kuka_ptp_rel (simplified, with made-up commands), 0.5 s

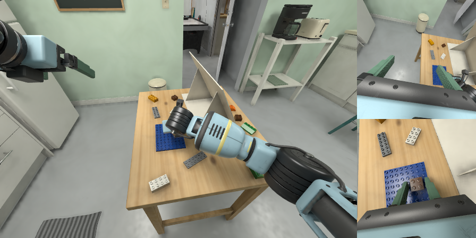R joints 101 3 -77 75 -146 74 57, 654 61 30, 59 13 -80, 24 -97 1, 42. L joints 107 55 -34 125 -122 110 55, 531 325 335, 73 11 -67, 15 -99 1, 110. Torso joints 310. Base. Camera 227 8 478, 74 7 -67, 9 -100 0

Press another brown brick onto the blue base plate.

R: PTP_REL {A1 5.56, A2 -0.30, A3 3.74, A4 2.44, A5 4.48, A6 6.94, A7 -1.06}
